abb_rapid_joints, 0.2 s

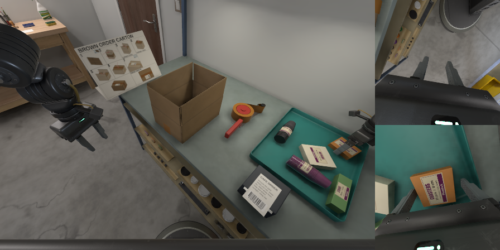R joints 94 58 -129 41 -67 27 -126, 475 -716 870, -1 0 -100, 41 -91 0, 110. L joints 123 50 -115 132 -72 20 56, 398 297 1032, -5 -9 -99, -91 42 1, 44. Torso joints 736. Base. Head 0 49. Camera 128 0 1428, 65 0 -76, 0 -100 0
T_ROB_R: MoveAbsJ [93.8,58.3,-128.9,41.5,-66.5,27.3,-126.3], vmax, fine, tool0;
T_ROB_R: g_MoveTo 110.0;
T_ROB_L: MoveAbsJ [123.2,50.2,-115.1,131.9,-72.1,19.9,55.8], vmax, fine, tool0;
T_ROB_L: g_MoveTo 43.8;
Set_torso [736.1];
Set_base [0.0,0.0,0.0];
Set_head [-0.1,49.3];

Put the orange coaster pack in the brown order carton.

T_ROB_R: MoveAbsJ [93.7,58.3,-128.7,41.4,-66.5,27.2,-126.4], vmax, fine, tool0;
T_ROB_L: MoveAbsJ [123.2,50.2,-115.1,131.8,-72.1,19.9,55.8], vmax, fine, tool0;
Set_base [0.1,0.0,0.0];
